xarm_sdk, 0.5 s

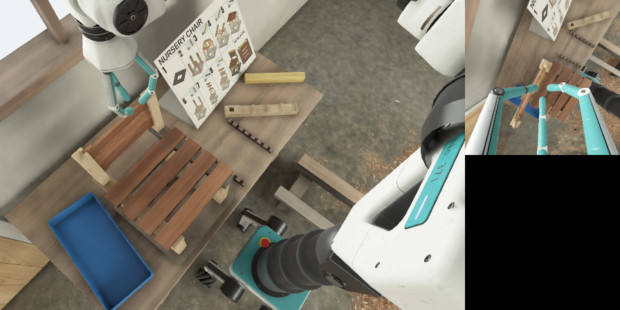R 526 23 408, 0 -1 -100, -100 5 0, 23, tips 0 -18 200, 16 9 200, -16 9 199. Base. Camera 176 205 966, 18 -36 -92, -79 -60 8
arm.set_servo_cartesian([526.3, 23.1, 407.8, 179.9, -0.3, -92.7])
arm.set_gripper_position(112)
arm.move_thumb(0.0, -17.9, 199.6)
arm.move_index(15.5, 9.0, 199.6)
arm.move_middle(-15.7, 8.9, 199.3)
base.move(0.0, 0.0, 0.0)

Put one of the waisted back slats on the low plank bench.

arm.set_servo_cartesian([536.7, 73.0, 375.2, 180.3, -0.3, -90.2])
arm.set_gripper_position(113)
arm.move_thumb(0.0, -18.4, 200.0)
arm.move_index(15.9, 9.1, 199.7)
arm.move_middle(-15.6, 8.5, 199.7)
